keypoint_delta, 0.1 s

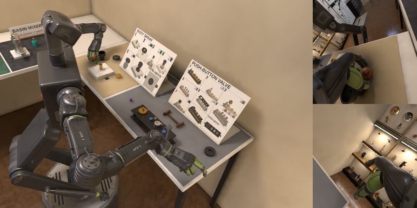R 222 909 609, 45 88 -14, 78 -47 -41, 95, tips 15 -9 124, 24 99 126, 6 103 126, -10 40 66, -21 40 59. L -388 1015 1613, -1 100 0, 33 0 94, 49, tips 15 -15 124, 24 -79 126, 7 -79 125, -10 -40 66, -21 -39 60. Base. Camera 1037, 5 66 75, 100 -8 0

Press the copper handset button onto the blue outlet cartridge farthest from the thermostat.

R500500500497502502504498498t500501500i500504499m500501500r500499500l500500500 L500500500494501483505501517t500490500i500512500m500512500r500500500l500500500 B500500500
